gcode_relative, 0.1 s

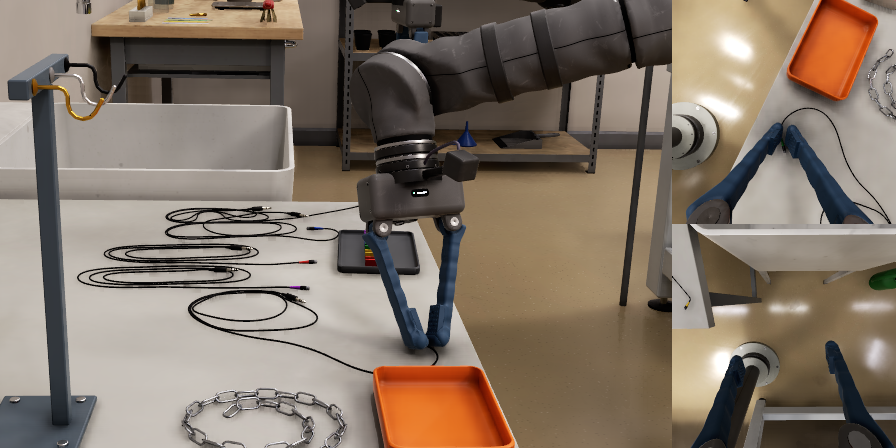R 570 -350 949, 0 0 -100, 11 -99 0, 124. L 678 379 836, -9 36 -93, 97 23 0, 5. Camera 876 1293 1231, -11 -95 -29, -99 11 2

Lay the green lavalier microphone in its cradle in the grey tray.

T1 G91 G1 X0.1 Y0.2 Z0.0
T2 G91 G1 X-0.5 Y0.8 Z0.5 A0.0 B0.0 C0.0 S0.0
